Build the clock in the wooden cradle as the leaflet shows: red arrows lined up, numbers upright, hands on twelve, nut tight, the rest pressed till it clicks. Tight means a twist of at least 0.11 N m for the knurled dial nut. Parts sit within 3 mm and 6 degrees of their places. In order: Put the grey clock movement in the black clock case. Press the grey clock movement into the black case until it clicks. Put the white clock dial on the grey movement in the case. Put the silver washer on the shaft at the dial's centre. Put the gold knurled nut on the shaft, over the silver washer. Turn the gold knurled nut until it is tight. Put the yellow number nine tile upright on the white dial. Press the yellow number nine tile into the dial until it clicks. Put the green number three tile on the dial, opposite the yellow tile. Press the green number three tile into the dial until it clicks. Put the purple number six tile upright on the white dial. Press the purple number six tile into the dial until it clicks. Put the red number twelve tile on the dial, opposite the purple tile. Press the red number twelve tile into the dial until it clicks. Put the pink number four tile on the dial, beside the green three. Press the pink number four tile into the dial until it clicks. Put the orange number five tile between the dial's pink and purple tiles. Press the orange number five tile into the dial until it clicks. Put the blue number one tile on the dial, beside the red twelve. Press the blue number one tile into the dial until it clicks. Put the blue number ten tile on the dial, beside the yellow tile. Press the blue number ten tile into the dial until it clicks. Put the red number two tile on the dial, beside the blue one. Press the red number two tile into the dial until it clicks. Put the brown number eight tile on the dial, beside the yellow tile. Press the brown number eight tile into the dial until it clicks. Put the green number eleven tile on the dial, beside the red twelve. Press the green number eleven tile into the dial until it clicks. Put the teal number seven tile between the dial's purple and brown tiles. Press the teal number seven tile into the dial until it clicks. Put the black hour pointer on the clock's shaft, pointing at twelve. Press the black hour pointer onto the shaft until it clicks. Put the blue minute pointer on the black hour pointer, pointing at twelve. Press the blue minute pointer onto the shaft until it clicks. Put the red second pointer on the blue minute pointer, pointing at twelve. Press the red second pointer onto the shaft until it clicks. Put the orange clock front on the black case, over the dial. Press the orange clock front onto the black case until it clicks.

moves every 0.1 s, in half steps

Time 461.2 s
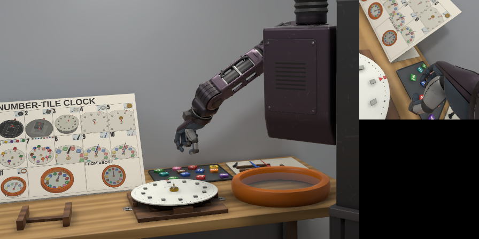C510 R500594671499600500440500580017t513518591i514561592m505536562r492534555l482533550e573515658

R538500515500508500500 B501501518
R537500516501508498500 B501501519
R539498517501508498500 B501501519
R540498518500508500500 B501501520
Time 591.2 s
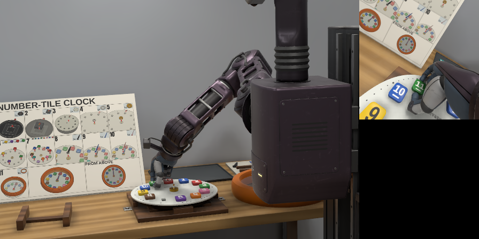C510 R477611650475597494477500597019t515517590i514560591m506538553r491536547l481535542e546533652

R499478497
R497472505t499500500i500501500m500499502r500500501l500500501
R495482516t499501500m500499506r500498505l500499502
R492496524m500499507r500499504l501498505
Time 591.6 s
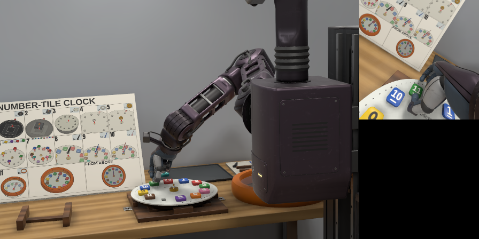C510 R476607651475597494477500597019t514517591i514561591m506537555r491535548l481535543e549532651

R493506522m500499506r501498504l501499503
R495510516t500501500m500500504r500500504l501498503
R497512505r500500504l501499502
R498514499l501499502
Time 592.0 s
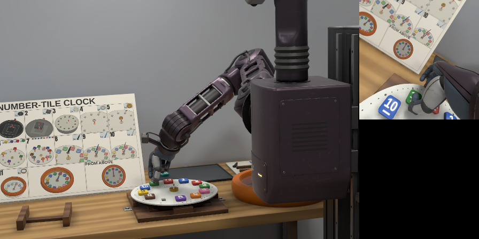C510 R475608655475597494477500597018t514518590i514561591m506536561r491534554l482532547e548532651

R499518497
R500522500r500500501l500500501
Rt499499502
hold
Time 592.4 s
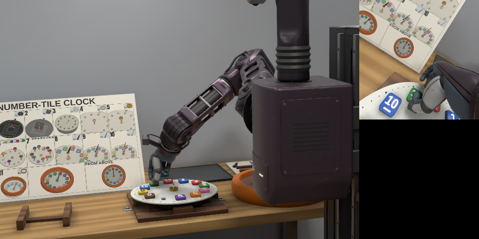C510 R475609655474596493476500597017t515519588i514561591m506536562r491534555l482532549e547533651

Rl500501501
Rt497498504
R497514501t497497504
R497498501t496497504
R501480503501500498500t496497505
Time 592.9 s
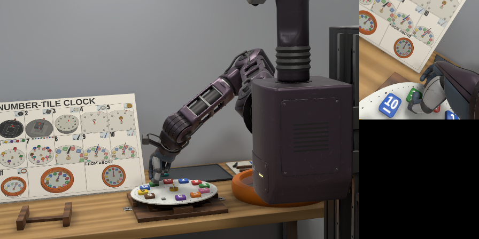C510 R475609655475597493476501597017t515519589i514561591m506536562r491534555l482533550e548532651

R515458517503498495500t496497504
R534442533504498493500t499499501m500500501
R551452558504496490500t502501498e555456480
R554476579503494488500t502502498
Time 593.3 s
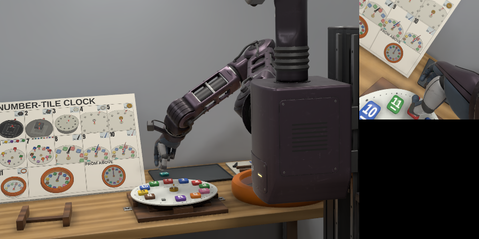C510 R481600662480598494475500597020t512516592i514561591m506536562r491534555l482533550e556525649

R536492601504494486500t502502498
R511500611505494484500
R490506614506494487500
R482516611506494487500
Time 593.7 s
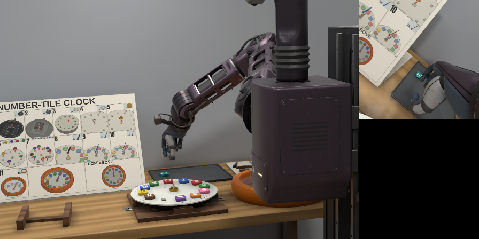C510 R486600681489599496471501596018t514518590i514561591m506536562r491534555l482533550e554522648

R479538600507494485500
R483556584506494487500
R487556558505496489500
R493540531504498493500
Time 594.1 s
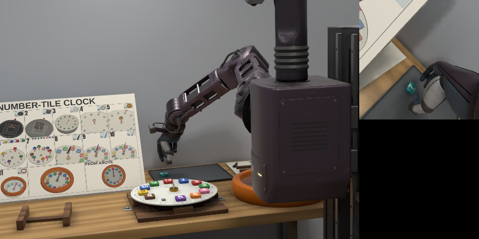C510 R483609703499600499467501594018t514518590i514561591m506536562r491534555l482533550e543531651

R495522511
hold
hold
hold
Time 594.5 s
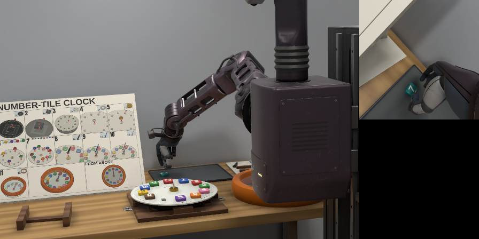C510 R483612704500600500466500594018t514518590i514561591m506536562r491534555l482533550e541534652

R498510496
R495520497500498500500
R492530497
R494532499
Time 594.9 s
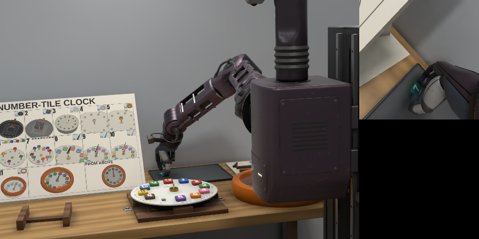C510 R482616704500600500465500594018t514518590i514561591m506536562r491534555l482533550e539536652

R495526497
R497516498
hold
hold
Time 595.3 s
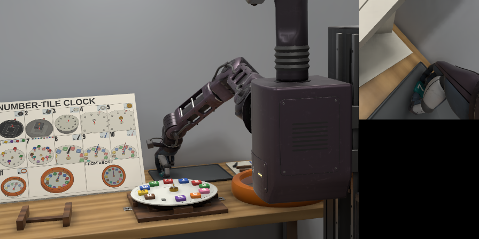C510 R481619704500600500466500594018t514518590i514561591m506536562r491534555l482533550e538538652

Rt500504500i500496501
hold
Ri500496501
R500504496t500502500i500496501
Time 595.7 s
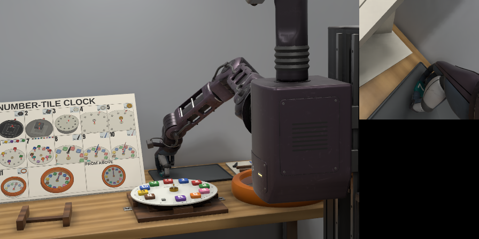C510 R481619705500600500466500594013t514521590i514557591m506536562r491534555l482533550e538538652

Rt500498500i500500501
Rt501503499i501496499m500500499r500500499l500500499
Rt501509497i501491497m500500497r500500497l500500498
Rt501513495i502489495l501500498
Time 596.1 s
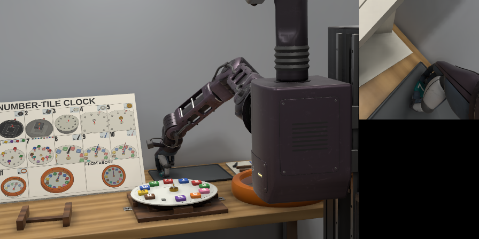C510 R481619704500600500466500594011t514522590i515556591m506536561r491534554l482533548e538538652

R500502496m500500497l501500498
R500488496500502500500t501513495i502487495m500500497r500500498l501501498
R501470491500508500500r500500498
R500442477500522500500m500500497r500500498l500500498e523480498
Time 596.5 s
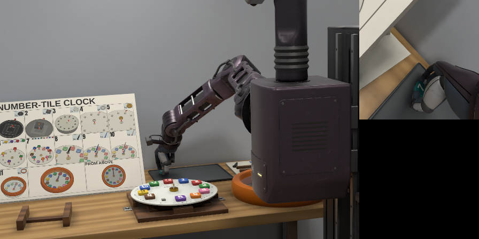C510 R481616703500600500469500595011t514522590i514556591m506536557r492534551l482534546e539537652

R501422458500538500500
R500420432500554500500m500500497r500500498l500500498
R502432414498560499500
R502458414498554499500
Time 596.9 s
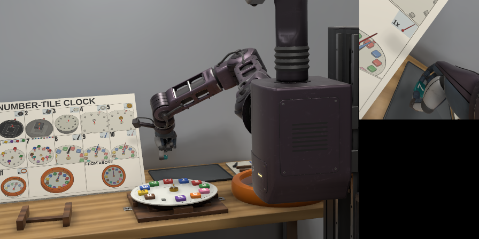C510 R482601690499600500506500600011t514522591i514556591m506536554r492534549l482534544e543532651

R502480421499544497500m500501499r500501498l500501499e482494498
R502494428501536498500e470480495
R502498426500536500500e454456487
R502498421498538499500e445440479
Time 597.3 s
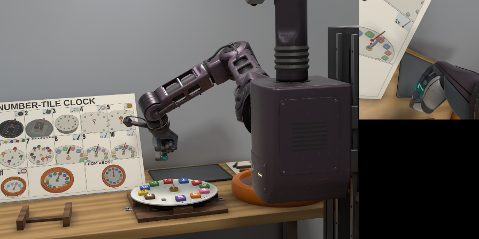C510 R482599675499600501532500595011t514522591i514556591m506537553r492535548l482535543e537527650

R503500417498540499500e434442473
R502500407498544499500e427444466
R503500391498552499500e420446459
R502500381498556499500e415452451
